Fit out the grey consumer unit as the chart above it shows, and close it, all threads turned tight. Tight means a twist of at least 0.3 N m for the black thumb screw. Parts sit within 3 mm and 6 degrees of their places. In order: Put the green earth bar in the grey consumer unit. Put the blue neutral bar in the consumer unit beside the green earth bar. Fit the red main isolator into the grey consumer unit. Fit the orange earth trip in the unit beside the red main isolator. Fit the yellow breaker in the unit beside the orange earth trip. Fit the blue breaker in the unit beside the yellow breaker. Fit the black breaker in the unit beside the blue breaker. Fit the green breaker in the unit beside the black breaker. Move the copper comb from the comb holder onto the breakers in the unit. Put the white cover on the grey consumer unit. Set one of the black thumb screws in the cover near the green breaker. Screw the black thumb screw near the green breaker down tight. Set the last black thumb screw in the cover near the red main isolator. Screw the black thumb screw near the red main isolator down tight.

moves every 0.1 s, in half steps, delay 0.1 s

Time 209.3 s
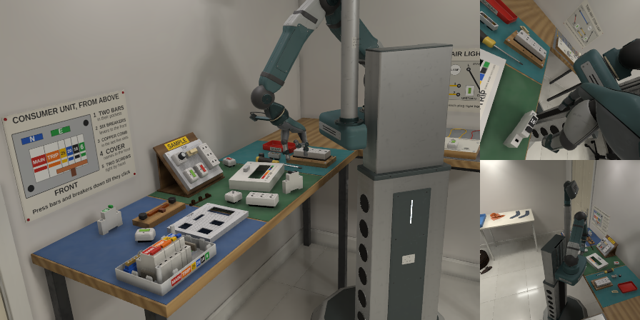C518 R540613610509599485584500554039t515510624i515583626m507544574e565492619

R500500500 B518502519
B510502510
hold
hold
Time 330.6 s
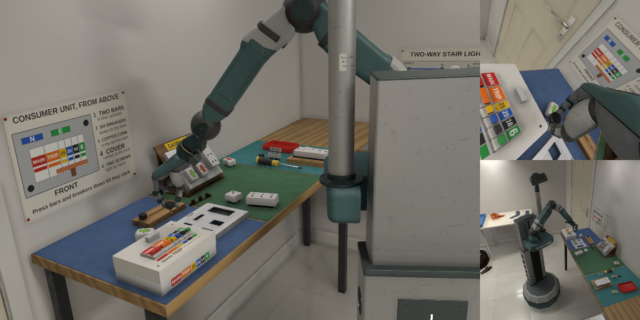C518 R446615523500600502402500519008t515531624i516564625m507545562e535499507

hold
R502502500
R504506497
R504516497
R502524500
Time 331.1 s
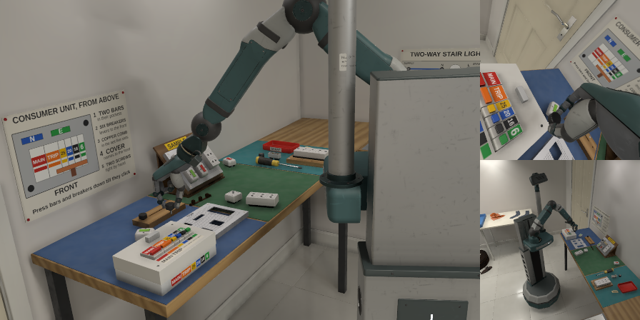C518 R446616523500600502402500519008t515531624i516564625m507545562e535499507

R500526502
R500524500t503519494
R500518500
R500514500
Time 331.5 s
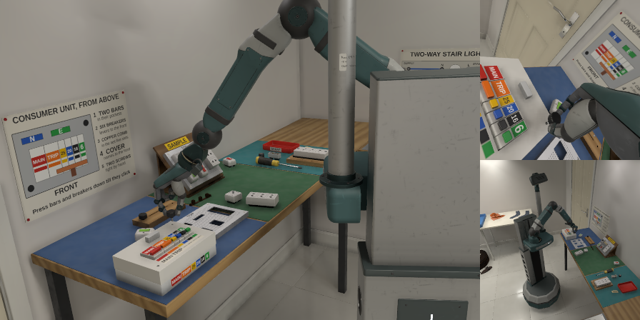C518 R446621523500600502402500519008t516531624i516564625m507545562e532502507

R502510500
R502508500
R500506500
R500506500
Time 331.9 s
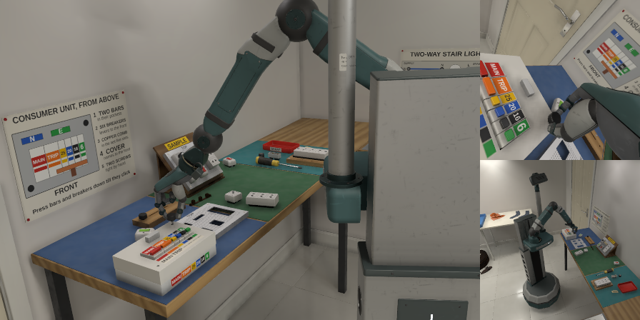C518 R446623523500600502402500519008t516531624i516564625m507545562e531503508

hold
hold
R502504502
R503502504
R501502504
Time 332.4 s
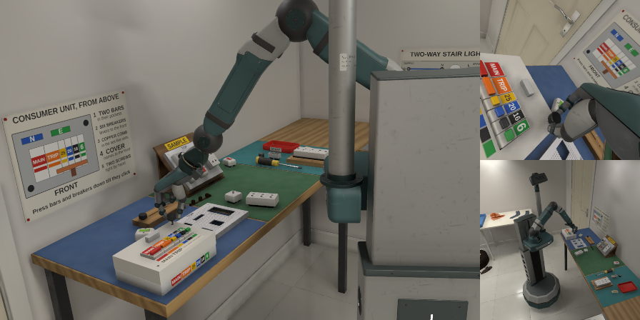C518 R446623523500600502402500519008t516531624i516564625m507545562e531503508

R498502502
R496502501
R496502499
R498502498
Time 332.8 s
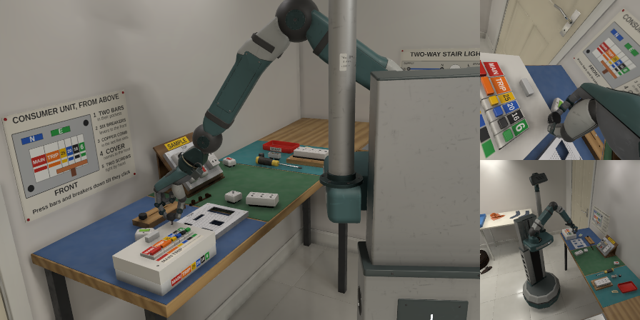C518 R446623523500600502402500519008t516531624i516564625m507545562e531504508

R499502496
R501500496
R503498495
R503498495
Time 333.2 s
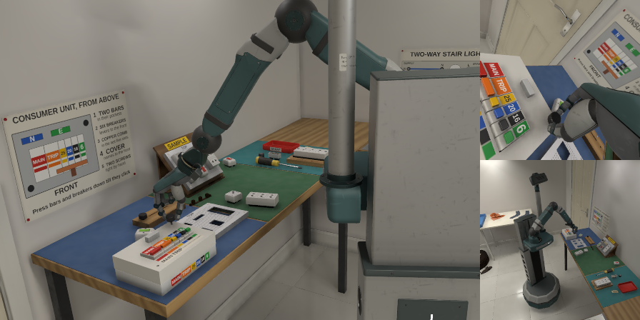C518 R446624523500600502402500519008t516531624i516564625m507545562e531504508

R504500497
R506500499
R508500501
R506500501
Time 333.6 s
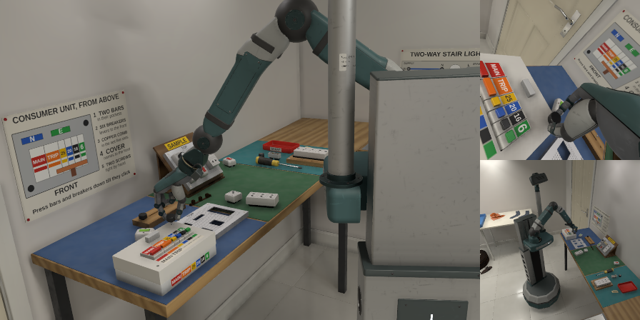C518 R446624523500600502402499519008t516532624i516565625m507545562e531503508

R505500503
R502500502
R500500498
R500502498
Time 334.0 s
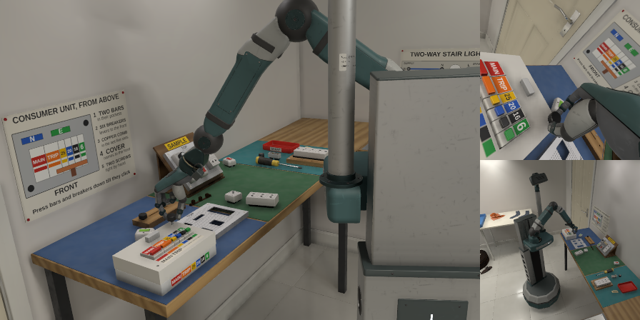C518 R446624523500600502402499519008t516532624i516565625m507545562e531504508

R500504500
hold
hold
hold
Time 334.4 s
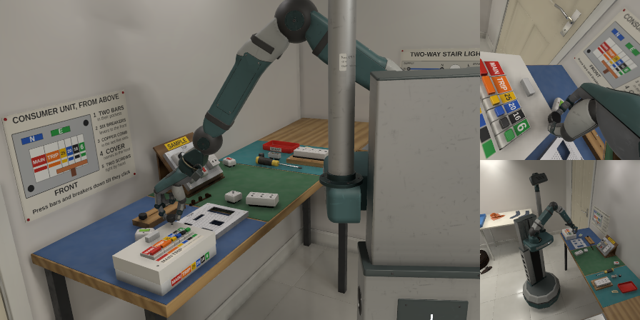C518 R446624523500600502402500519008t516532624i516565625m507545562e531504508

R502504500
R502508500
R502510498
R502510498
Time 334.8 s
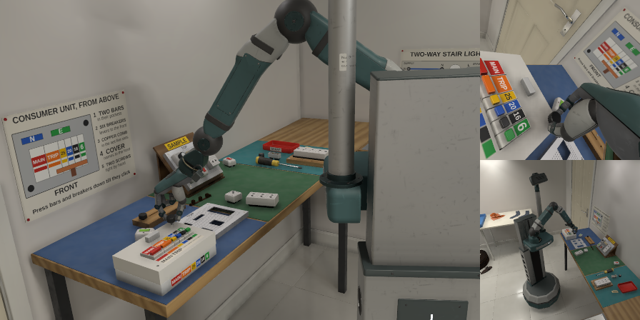C518 R446625523500600502402499519008t515532624i516565625m507545562e530505508

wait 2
R502502498
hold
Rt503513496i502485496
Rt501504499i501495499
Rt500499500i500501500
Rt500497500i500503500
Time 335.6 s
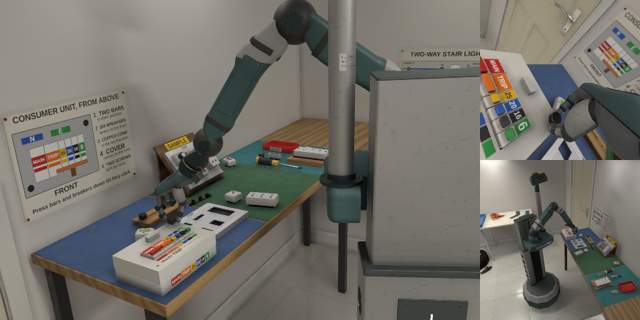C518 R446626523500600502402499519010t514531624i515566625m507545562e530505508

Rt500495500i500504500
Rt501490500i500507500m500499505
Rt501493500i500506500m500499506
Ri500502500m500500506
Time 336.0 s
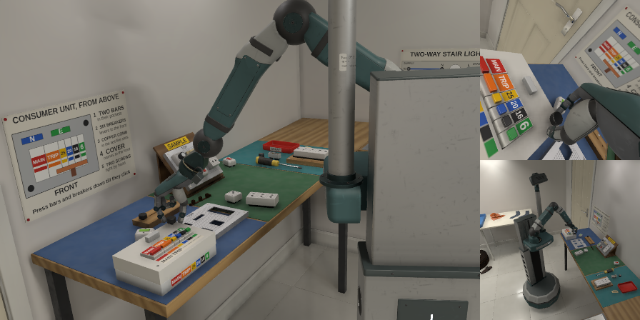C518 R446626523500600502402500519021t515523624i515574625m507544566e530505508

R500500498i500499500m500500506
R494500485498500500500i500498500m500500506
R492500473496500501500
R509500477
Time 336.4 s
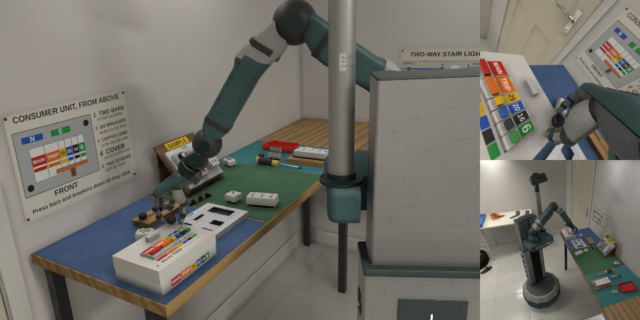C518 R446626521500600501402500519021t515522624i515573625m507544573e530505507

R525500492
R522498513502500500500
R510500525504500499500
R513502533504500499500
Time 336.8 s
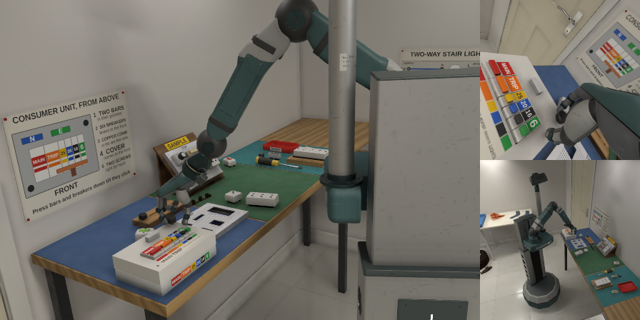C518 R449626521500600502402500519023t515522624i516576626m507544574e531504507

R517500536504500497500i499495499
R499500533504500497500i499493499
R473500526i500492499
R461500512500500500500i500498500
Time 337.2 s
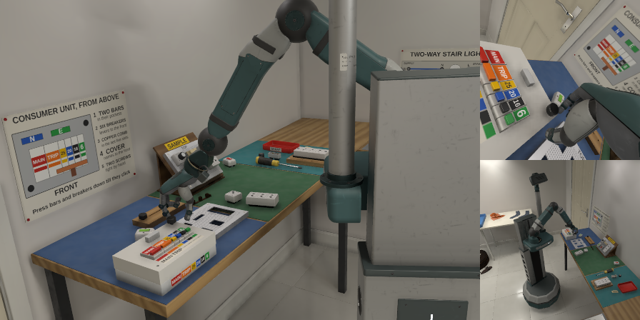C518 R447626527501600504402500519021t515522624i515571625m507544574e530505510

R465500497498500500500i500501500
R479498481496500503500
R492500471
R489500467496500501500
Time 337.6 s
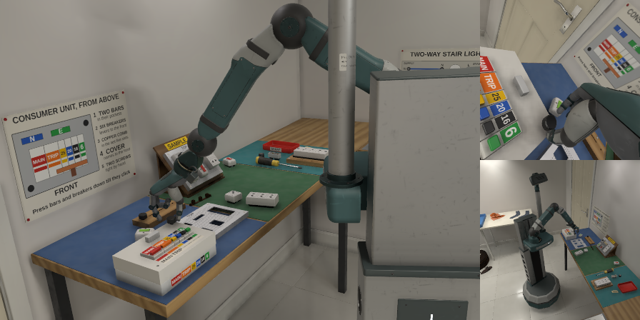C518 R443626525500600502402500519023t512520624i515572625m507544574e528507509

R485500468496500501500
R504498469496500503500t505506500
R529498476t504508500
R541498490t501503500
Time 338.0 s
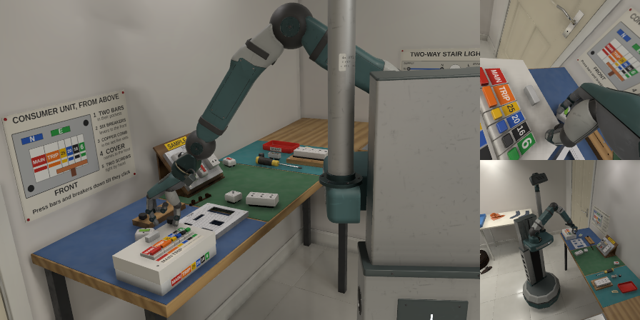C518 R443626518500600500402500519022t515521624i515572625m507544574e528507506

R535500505502500500500
R521502519t499499500
R510500529504500497500
R515500534504500497500
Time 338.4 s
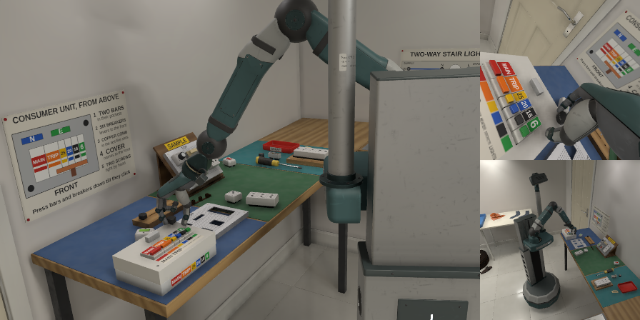C518 R449626521500600502402500519023t515522624i516576626m507544574e531504507

R517502536504502497500i500495500
R499502535i500492500
R471500526502500500500i500492500
R459500510i500498500
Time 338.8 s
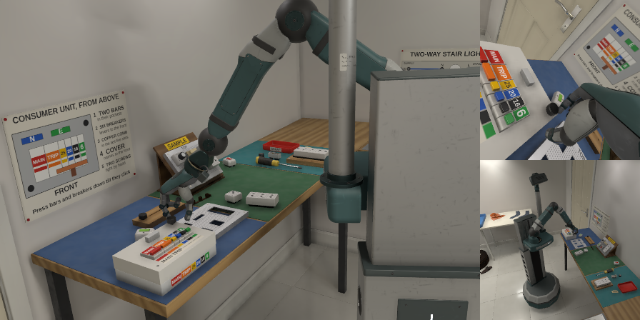C518 R449626527501600504402500520021t515522624i515572626m507544574e531504509

R465500495498500500500i500501500
R481498480
R492498473496500501500
R489498467496500503500
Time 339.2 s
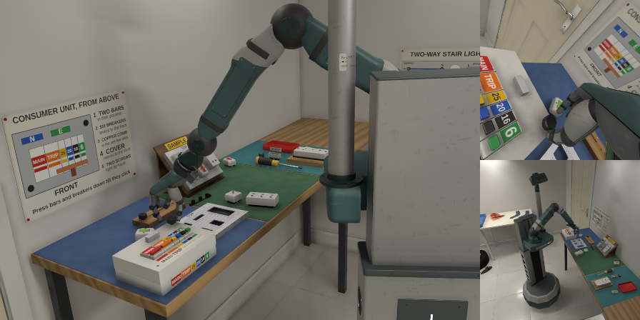C518 R443626524501600502402501519024t511519624i515572626m507544574e528507509

R485498466496500503500t505503500
R504500469496500503500t506506500
R529500476t505507500
R541498492t501503500
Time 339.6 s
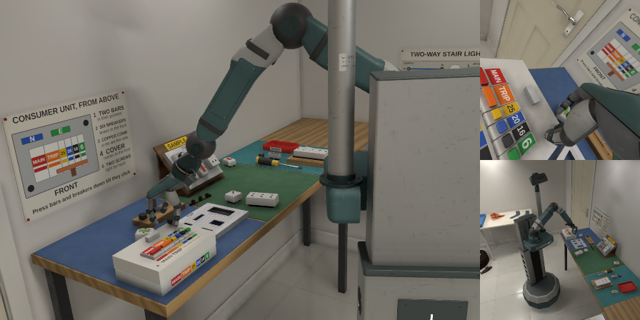C518 R444626518500600500402500519021t516522625i515572626m507544574e529506506

R535498505502500500500t499500500
R521500519
R510502527504500497500
R513502535504500497500
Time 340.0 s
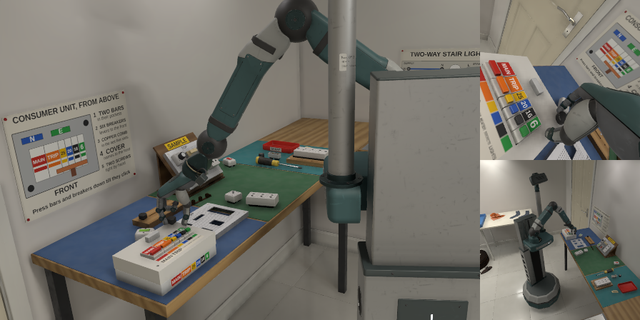C518 R448626521500600502402499519023t516522625i516576626m507544574e531504507

R517502536504500497500i499495499
R499500535i499493499
R473500526502500500500i500492499
R461500510500500500500i500498500
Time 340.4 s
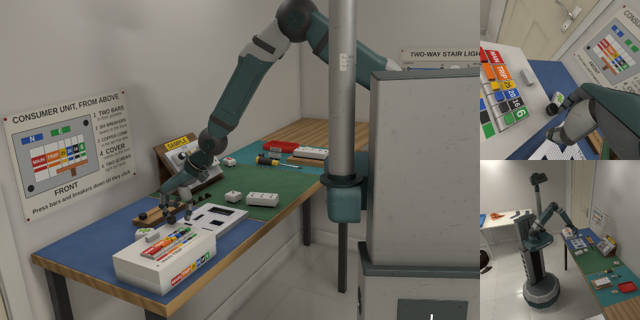C518 R449626527501600504402500519021t516522625i515572625m507544574e531504509

R465500495498500500500i500501500
R479498483
R492500473496500501500
R489500467
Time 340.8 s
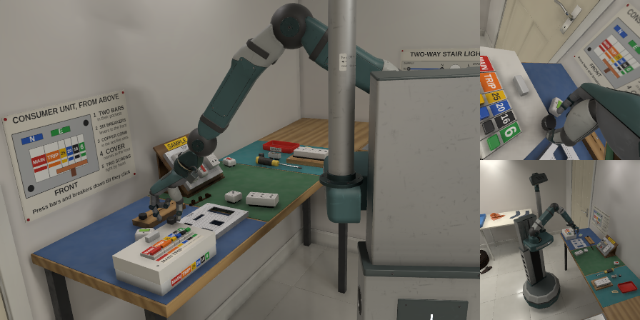C518 R443626525501600503402500519023t512520625i515572625m507544574e528507509

R485500466496500503500
R504500469496500503500t506506499
R529500476t505508499
R541498490t501503499
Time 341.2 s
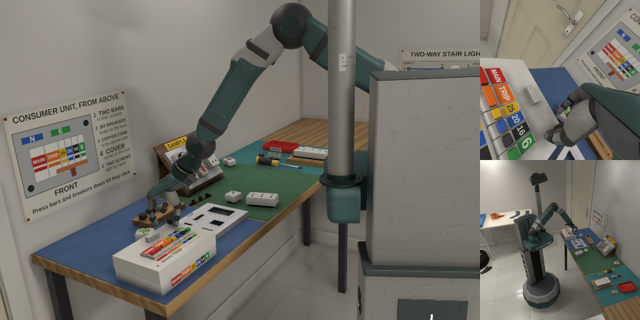C518 R444626518500600500402500519021t516522624i515572625m507544574e529506506

R537498505t499500500
R521500519502500500500
R508500527504500497500
R513500535504500497500
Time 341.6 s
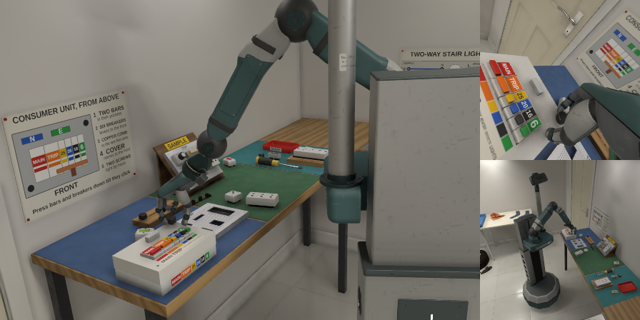C518 R448626520500600502402500519023t516522624i516576626m507544574e531504507

R520502538504500497500i500495499
R499502535504502499500i500492499
R474500528i500492499
R474500516i500498500
